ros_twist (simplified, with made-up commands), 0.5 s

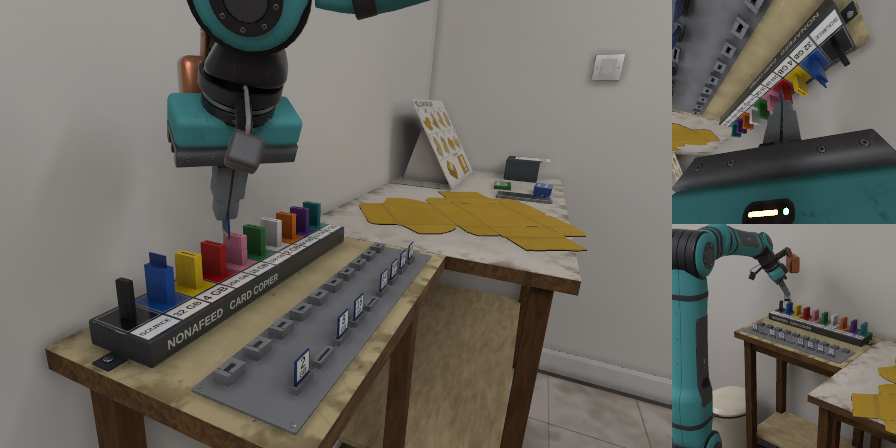R 707 140 143, 40 -29 -87, 57 82 -1, 1. Camera 415 482 258, 41 -87 -29, -90 -44 4

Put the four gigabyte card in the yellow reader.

twist: {linear: {x: 0.097, y: -0.012, z: -0.020}, angular: {x: 0.00, y: 0.00, z: 0.73}}
gripper: {position: 0.000}
